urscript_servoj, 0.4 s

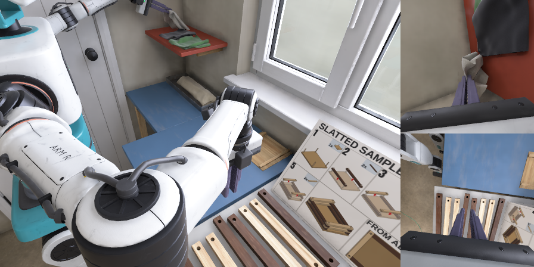R joints 114 73 -119 112 -86 82 -53, 399 -371 963, 0 -1 -100, 100 1 0, 17. L joints 88 64 -69 53 -86 42 -108, 712 599 1189, 90 1 -44, -44 0 -90, 4. Torso joints 404. Base. Camera 147 -648 1452, 40 66 -63, 85 -52 -1
servoj([1.9910, 1.2771, -2.0823, 1.9602, -1.5031, 1.4339, -0.9297]) # right
rq_move(221) # right
servoj([1.5372, 1.1242, -1.2052, 0.9308, -1.5015, 0.7413, -1.8833]) # left
rq_move(248) # left
set_torso([0.404])
set_base([0.000, 0.000, 0.0000])

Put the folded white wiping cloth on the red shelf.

servoj([1.4877, 1.2074, -1.2151, 1.0461, -1.4971, 0.7311, -1.8399]) # left
rq_move(254) # left
set_base([0.000, 0.000, 0.0003])
